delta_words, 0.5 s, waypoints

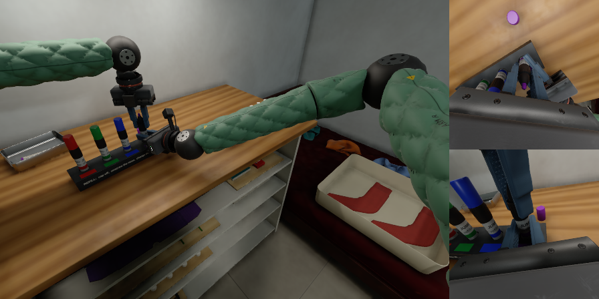R -271 379 595, -84 17 52, 53 0 85, 21. L -268 336 593, 0 100 0, 100 0 5, 23. Base. Camera 436, 0 60 80, 100 0 0

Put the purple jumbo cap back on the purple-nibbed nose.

R right 0 tipaway 0 close 20 L up 7 away 1 tipaway 0 open 17 B500500500
